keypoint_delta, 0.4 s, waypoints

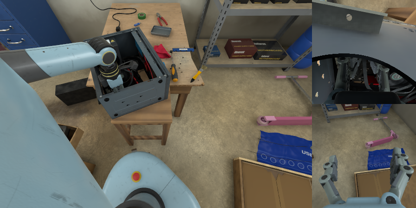R 505 365 63, 43 52 74, 90 -21 -38, 104. L -163 492 340, 0 100 1, -51 -1 86, 10. Camera 979, 0 86 51, 100 0 0

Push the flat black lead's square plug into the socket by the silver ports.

R500500500499500500499500500 L495501496496499494488499500
